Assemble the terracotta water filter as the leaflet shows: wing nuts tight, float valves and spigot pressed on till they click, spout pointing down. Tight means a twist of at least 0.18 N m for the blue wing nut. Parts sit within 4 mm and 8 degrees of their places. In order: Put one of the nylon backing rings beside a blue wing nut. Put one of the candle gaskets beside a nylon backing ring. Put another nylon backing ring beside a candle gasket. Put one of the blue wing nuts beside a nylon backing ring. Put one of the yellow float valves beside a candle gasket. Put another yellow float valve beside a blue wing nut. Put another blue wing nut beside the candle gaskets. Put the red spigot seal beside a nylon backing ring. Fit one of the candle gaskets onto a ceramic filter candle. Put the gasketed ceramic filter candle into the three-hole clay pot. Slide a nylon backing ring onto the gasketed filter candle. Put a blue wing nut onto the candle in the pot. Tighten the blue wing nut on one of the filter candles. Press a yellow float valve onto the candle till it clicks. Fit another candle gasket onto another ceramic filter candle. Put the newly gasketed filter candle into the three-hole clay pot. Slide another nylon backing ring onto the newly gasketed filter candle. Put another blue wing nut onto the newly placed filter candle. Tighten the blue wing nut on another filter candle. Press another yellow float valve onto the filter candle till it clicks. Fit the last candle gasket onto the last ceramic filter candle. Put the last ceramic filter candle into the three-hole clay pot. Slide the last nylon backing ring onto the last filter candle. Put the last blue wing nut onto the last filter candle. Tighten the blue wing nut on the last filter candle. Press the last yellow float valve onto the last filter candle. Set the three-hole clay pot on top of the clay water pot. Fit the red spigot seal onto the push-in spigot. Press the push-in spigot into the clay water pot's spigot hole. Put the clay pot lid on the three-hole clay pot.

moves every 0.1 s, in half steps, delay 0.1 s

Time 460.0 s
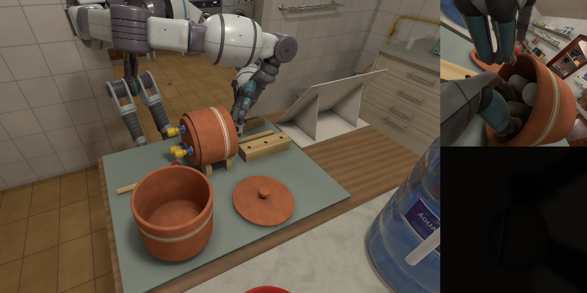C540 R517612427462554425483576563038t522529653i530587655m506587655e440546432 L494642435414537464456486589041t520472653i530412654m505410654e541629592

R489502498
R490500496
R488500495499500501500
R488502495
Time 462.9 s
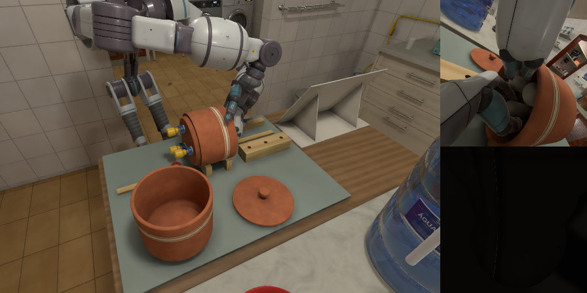C540 R506614422464546419480581555027t522534653i529581655m506581655e431544425 L494642435414537464456486589041t520472653i530412654m505410654e541629592

Rt500504500m500494500
Rt500504500m500494500
Rt500504500m500494500
Rt499504500m500494500
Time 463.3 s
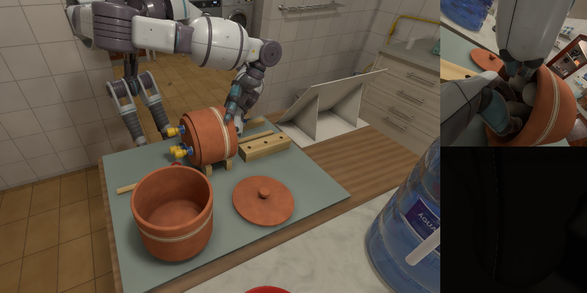C540 R506613422464546419480581555019t522538653i529581655m506574655e431544425 L494642435414537464456486589041t520472653i530412654m505410654e541629592

Rt499504500m500494500
Rt500504500m500499499
Rt500504500
Rt501505499i500495499m500496498
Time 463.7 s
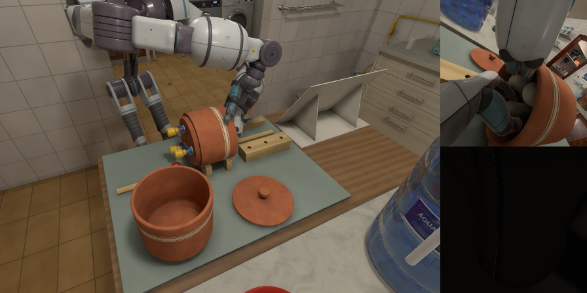C540 R506614423464546419480581555013t521542653i529581655m506569655e431544425 L494642435414537464456486589041t520472653i530412654m505410654e541629592

Rt502517494i500487496m501491497
Rt503528488i500480493m501487494
Rt504531486i500481493m501486493
hold
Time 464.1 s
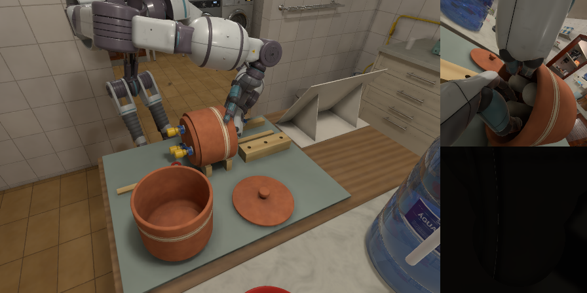C540 R506613422463545419480581555003t522545653i529569651m506569655e431544425 L494642435414537464456486589041t520473653i530412654m505410654e541629592

Ri500490497m501486494
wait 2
R499488501e499486501 L499488499t504469491i500518495m500511497
R499476501e499472504 L499476499t504468491i500519495
R499466501e497464506 L499466499m500512497
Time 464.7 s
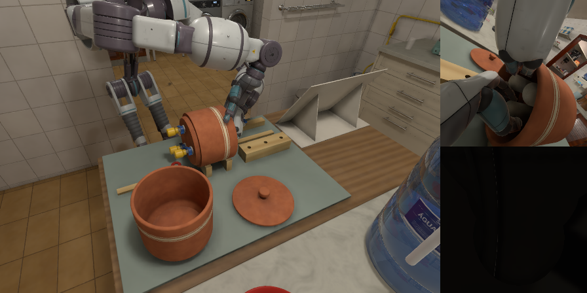C540 R506613422463545419479581554003t522546652i529569651m506568655e432543426 L494642435414537464456485589041t520472653i530412654m505410654e541629591

R502462504t503528488i500488495e496462507 L497462500499500499500t506468491
R500456506503498494500e489466501 L497456500500500494500
R497454506504498490500e477470493 L496454502501500490500
R492448503506496481500e458468481 L497450503503498484500
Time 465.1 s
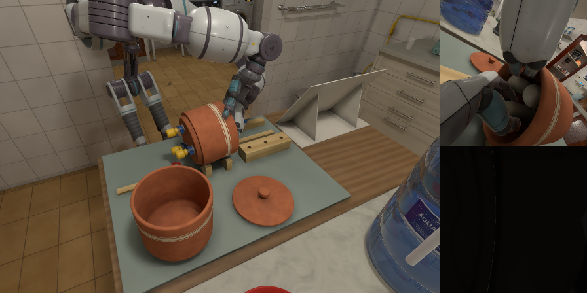C540 R506608422464546419480581555002t523547652i530570652m506569656e430536426 L495637434415539463455486588039t518472653i531414654m503409654e543626591

R489442501506494476500 L499446501505496477500t508468491
R483442501507494471500 L497446503506496473500
R482440500507494469500t501526489i499486494m501484492 L499444501506496473500
R482440500507494469500 L500442503509496473500
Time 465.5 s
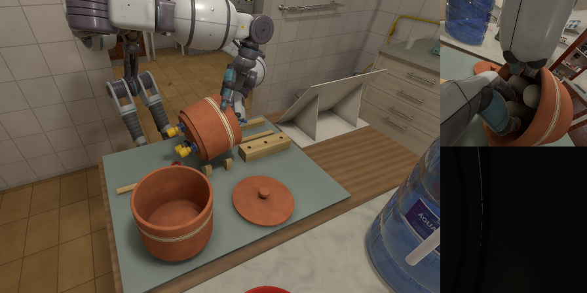C540 R503599421475554420489581558002t523548652i530571653m506570656e419530421 L496629435424552462449489586039t518471653i531414654m503409654e547620590

R483442498507494468500e422480473 L500444503509496473500
R483442498508496470500e422482476 L501442501507498471500
R481444497508496470500 L501444501507498471500
R481444494507498469500e425504475 L503442500510498471500
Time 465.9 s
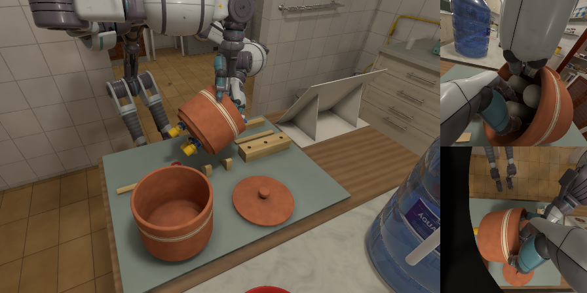C540 R500590420491563423503578563002t523548652i529571653m506570656e403527415 L498620435438568462444495583039t519471653i531414654m503409654e551612585

R481444491507500469500e425514475 L504442498510500471500
R482446490508502470500e428508481 L506440497510504471500
R484442491510504471500 L508444497511506473500t508469490i498517495m502513496
R485442489511506470500 L512442495511508473500
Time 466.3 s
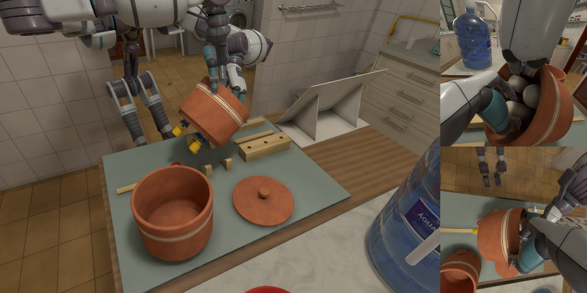C540 R497581417504568427518572567002t523548652i529571653m506570656e387529410 L501610434453582466443502582039t519471653i532414654m504409655e554602577

R488444486511508470500 L514440494513510471500e510428453
R487452485511510470500t503527488i500487495 L514444494514510472500e509428454
R487454485511512473500 L515446492516510474500e506430454
R485458487511512473500 L515448492516510474500
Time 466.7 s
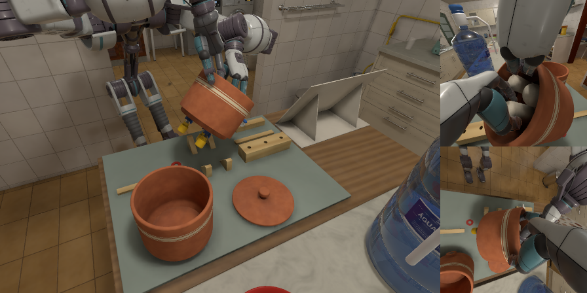C540 R495573414515572432534561572002t523549652i529571653m506571656e375531407 L505600433468592475448505585039t521471653i531414654m504409655e556589569

R485458487511512473500 L515446492516510474500
R484460488511510473500 L515444492514510472500
R485462489513510471500 L512446492514510472500
R487464485513508471500 L512446492516506474500
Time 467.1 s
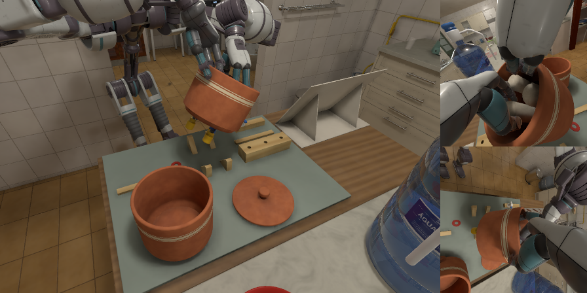C540 R493568411522574437550547573002t523549652i530572653m506572657e364535406 L509591431484598486456506590039t521471653i531413654m504409655e556577560

R488468484513504471500e442524499 L511448491516502474500
R491472481514500472500e445528499 L511448491517498472500
R493478478516496474500e448534498 L507454493518494474500
R497482476516490474500e459540498 L505456494519488476500t504470491m502514496
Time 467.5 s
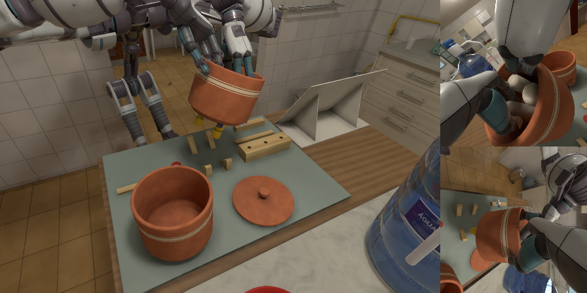C540 R492564407534575443559530575002t523549652i530572653m506572657e353540405 L512582429502600496460505591039t522470653i531413654m504409655e554565551

R500486473516486477500e467540497 L503462494517484478500e473436446
R503488473516484477500e477540498 L503464494517480478500e472434450
R504486471514482478500e483540498 L504464493516480477500
R504494474514482478500e489542498 L503470494516480479500
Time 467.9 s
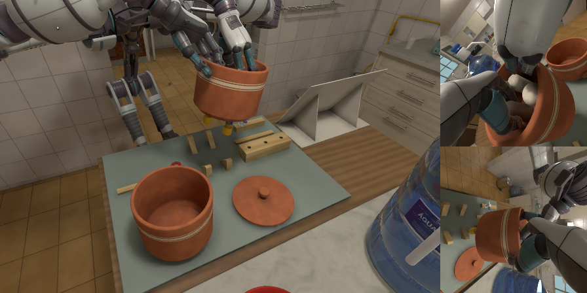C540 R494562402551574456556511582002t523549652i530572653m506572657e348548405 L514575427517598508452501587039t522471653i532413654m505409655e549553541

R504492474513484480500e494538497 L501472496515482481500e465440455
R505490480510488482500e496530499 L501472496512486484500e470434470
R501492487506492487500e499524499 L500480500511488488500t502470491e475446477
R498492496504496493500e497514500 L502486504e485466487
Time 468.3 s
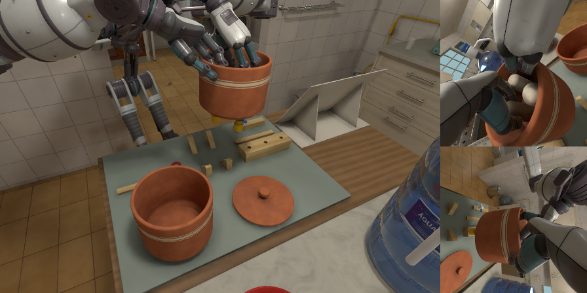C540 R497562397564570469546497589002t523549652i530572653m506572657e347556404 L515570426527594519442500582039t523471653i532413654m505409655e544542533

Re497504500 L500490506
R494488503500500497500
R494490503
hold
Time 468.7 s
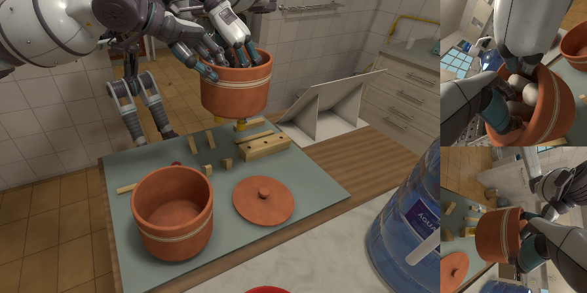C540 R497562397566569472544494589002t523549652i530572653m506572657e347558404 L515570426528593522440499580039t523471653i532413654m505409655e542539532

hold
hold
Lt500470491m502514495
L500492506501498499500 B501501498
hold
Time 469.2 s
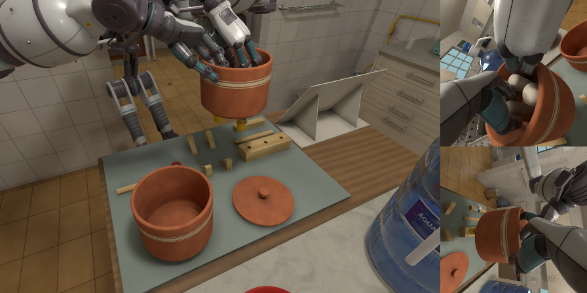C540 R497562397566569472544494590002t523549652i530572653m506572657e347558404 L515570425529593522440499580039t523471653i532413654m505409655e542539532

B502501497
B502501496
B503502495
B503502495
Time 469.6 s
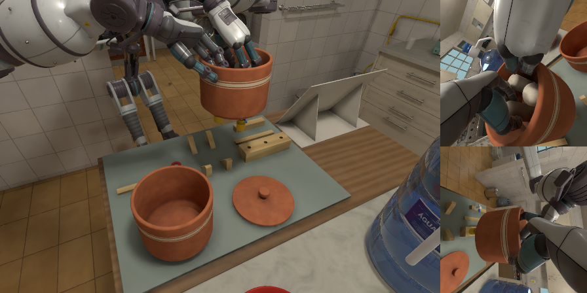C540 R497562396566569471545494589002t523549652i530572653m506572657e347558404 L515569424529593522441500580039t522471653i532413654m506409655e543538531

B503502495
B503503494
B503503493
B504503492
